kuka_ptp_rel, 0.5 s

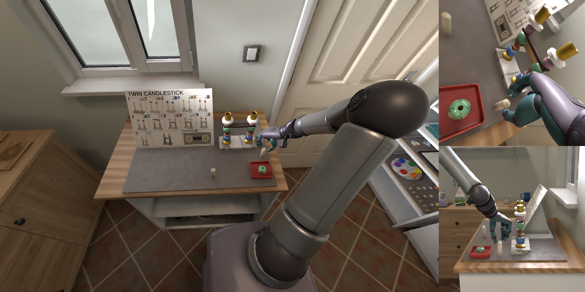R joints 42 38 19 103 42 38 -108, 514 -113 96, 0 0 -100, 69 72 0, 33, tips 15 23 124, 24 71 125, 6 71 125, -10 40 66, -21 39 59. Torso joints 704. Base. Head -4 52. Camera 17 147 753, 62 -4 -78, -7 -100 0

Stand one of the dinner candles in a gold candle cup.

PTP_REL {A1 0.63, A2 2.98, A3 0.82, A4 -0.07, A5 0.56, A6 -2.36, A7 -2.25}
GRIP(10.1)
SET_thumb({thumb_x 0.0, thumb_y 11.6, thumb_z -0.1})
SET_index({index_x 0.0, index_y -12.1, index_z 0.0})
SET_middle({middle_x 0.0, middle_y -12.1, middle_z 1.1})
